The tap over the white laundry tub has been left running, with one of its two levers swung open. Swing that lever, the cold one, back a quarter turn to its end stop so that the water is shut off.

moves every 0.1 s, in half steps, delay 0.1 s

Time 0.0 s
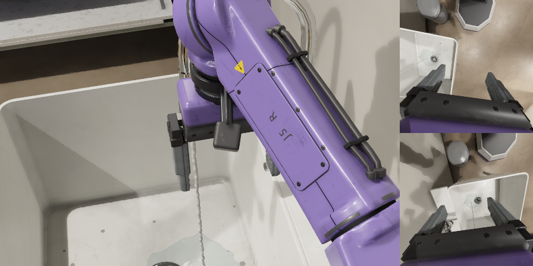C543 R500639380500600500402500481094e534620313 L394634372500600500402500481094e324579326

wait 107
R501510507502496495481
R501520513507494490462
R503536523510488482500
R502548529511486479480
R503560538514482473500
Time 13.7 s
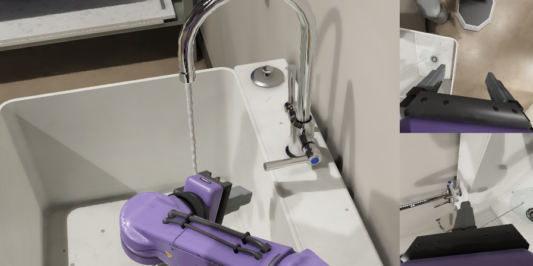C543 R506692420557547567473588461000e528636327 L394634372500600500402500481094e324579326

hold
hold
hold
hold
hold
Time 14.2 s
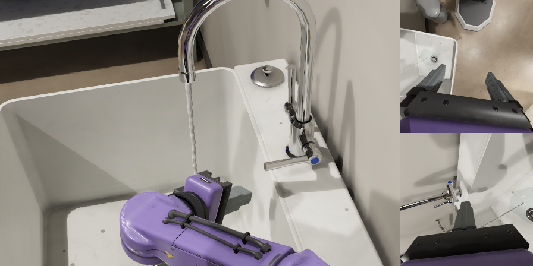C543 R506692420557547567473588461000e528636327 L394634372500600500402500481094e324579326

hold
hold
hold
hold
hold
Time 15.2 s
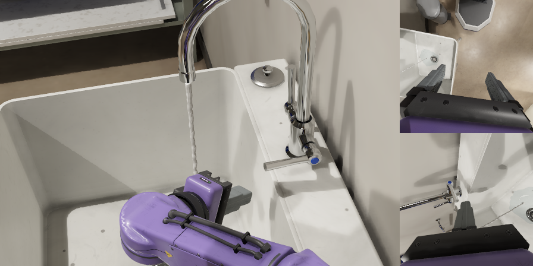C543 R506692420557547567473588461000e528636327 L394634372500600500402500481094e324579326

hold
hold
hold
hold
hold
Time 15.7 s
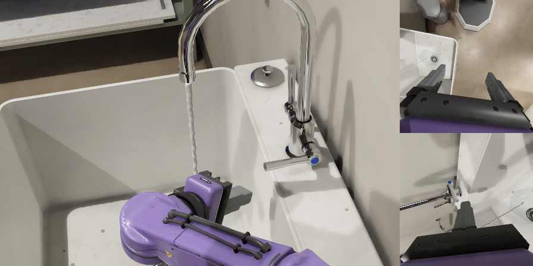C543 R506692421557547567473588461000e528636327 L394634372500600500402500481094e324579326

hold
hold
hold
hold
hold
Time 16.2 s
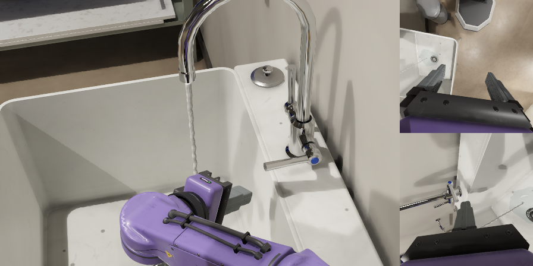C543 R506692421557547567473588461000e528636327 L394634372500600500402500481094e324579326

hold
hold
hold
hold
hold
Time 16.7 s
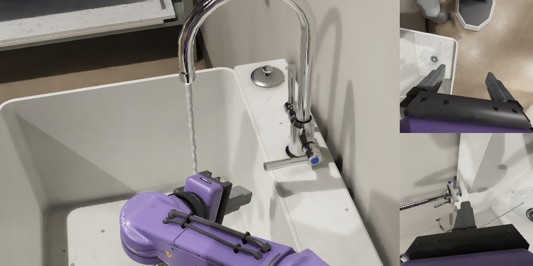C543 R506692421557547567473588461000e528636327 L394634372500600500402500481094e324579326

hold
hold
hold
hold
R515516522
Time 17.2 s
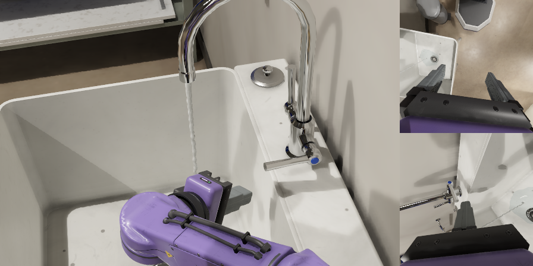C543 R506692421557547567473588461000e528636327 L394634372500600500402500481094e324579326

R529532543
R542546560
R542546564
R541532557
R536510546
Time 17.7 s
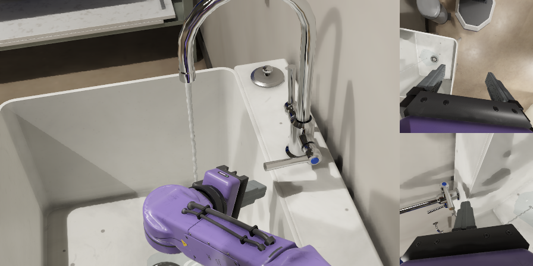C543 R514701432558547567473588461000e524641332 L394634373500600500402500481094e324579326

R524484530
R512466516
R506454507
R505448502
R514440504
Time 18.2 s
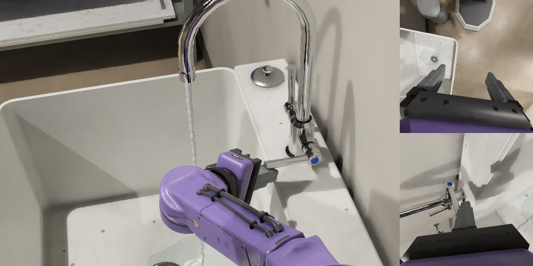C543 R517695436557548567473588460000e525638332 L394634373500600500402500481094e324579326

R522440505
R532442507
R542448510
R550458511
R552470512
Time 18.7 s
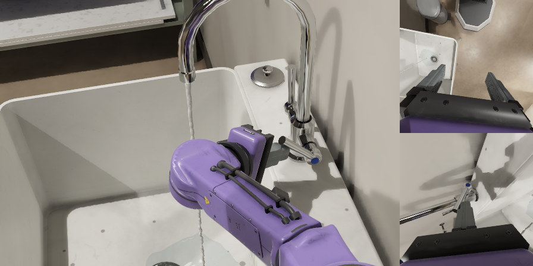C543 R523684437557548567473588460000e528634328 L394634372500600500402500481094e324579326

R552480512
R547490512
R539496511
R534500508
R525502507
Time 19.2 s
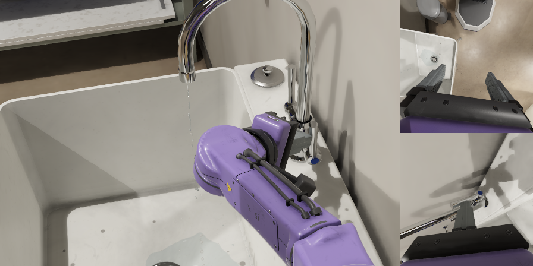C543 R531681439557547567473588461000e529633327 L394634372500600500402500481094e324579326

R522504505
hold
R515504505
L504500502
hold
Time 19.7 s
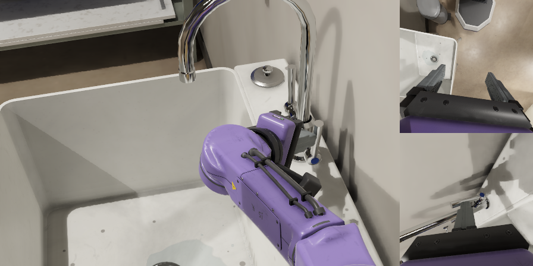C543 R532681439557547567474588461000e529632326 L393634372500600500402500481094e324579326

hold
hold
R506498492
R495488476500502500530
R480474452
